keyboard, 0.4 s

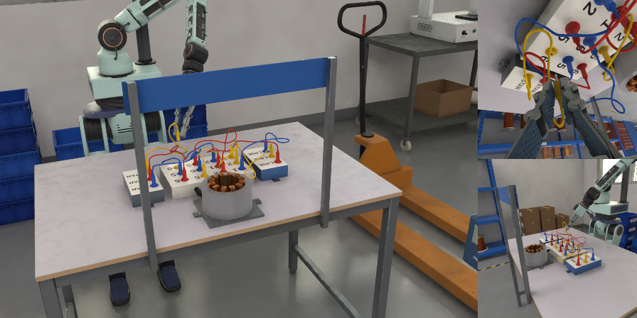R -214 582 1533, -20 79 -57, 95 1 -31, 11. Base. Camera 1546, -1 41 91, 100 3 0

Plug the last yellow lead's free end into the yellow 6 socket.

> d15 f26 s12 x11
